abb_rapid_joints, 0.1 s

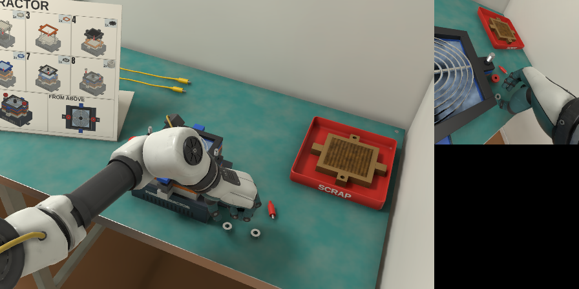R joints -3 41 81 11 -56 57, 393 -579 50, 0 0 -100, 62 -78 0, 28, tips 15 25 125, 24 68 125, 6 68 125, -10 40 66, -22 39 60. Torso joints 451. Base. Camera -126 -735 733, 68 25 -69, 39 -92 6
MoveAbsJ [-3.2,41.0,80.7,10.6,-55.9,57.5], vmax, fine, tool0;
g_MoveTo 27.7;
Set_thumb [15.2,25.4,124.5];
Set_index [23.8,67.7,125.0];
Set_middle [5.9,68.4,125.3];
Set_ring [-10.0,40.2,66.2];
Set_little [-21.5,38.8,59.7];
Set_torso [450.8];
Set_base [0.0,0.0,0.0];

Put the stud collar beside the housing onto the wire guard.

MoveAbsJ [-3.1,40.7,80.3,10.3,-55.7,57.4], vmax, fine, tool0;
g_MoveTo 27.5;
Set_thumb [15.4,24.7,124.5];
Set_index [23.8,68.0,125.0];
Set_ring [-10.0,40.3,65.8];
Set_little [-21.3,38.7,59.7];
